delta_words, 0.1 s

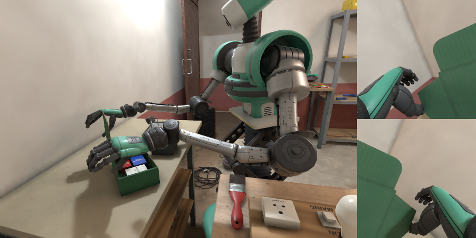R -383 290 803, -54 71 -45, -74 -66 -14, 62, tips 13 9 124, 21 86 125, 4 85 125, -13 87 122, -27 85 110. L -235 289 489, -69 71 -14, 56 65 51, 62, tips 14 -8 124, 21 -85 125, 3 -85 125, -12 -86 121, -28 -88 109. Base. Camera 456, -2 31 95, 100 6 0

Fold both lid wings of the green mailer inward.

R right 16 near 1 tipaway 0 open 1t502499500m500500500r500499500l499504499 L right 9 away 14 tipaway 1 open 1t502500500i500500500m500500500 B500500500
